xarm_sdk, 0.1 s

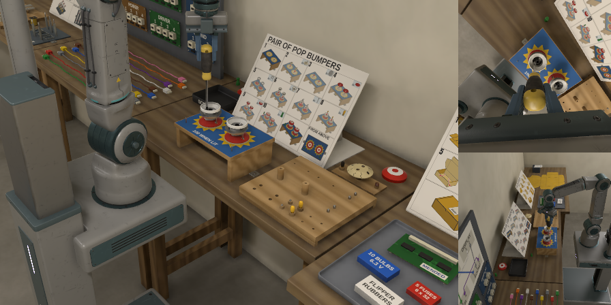R 398 70 271, -3 -3 -100, 80 -60 -1, 31. Base. Camera -474 -1009 821, 56 63 -53, 75 -66 1
arm.set_servo_cartesian([398.4, 70.5, 271.2, -179.6, 2.3, 53.1])
arm.set_gripper_position(239)
base.move(0.0, 0.0, 0.0)

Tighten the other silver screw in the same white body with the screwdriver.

arm.set_servo_cartesian([398.1, 71.9, 271.0, -179.7, 2.5, 82.1])
arm.set_gripper_position(166)
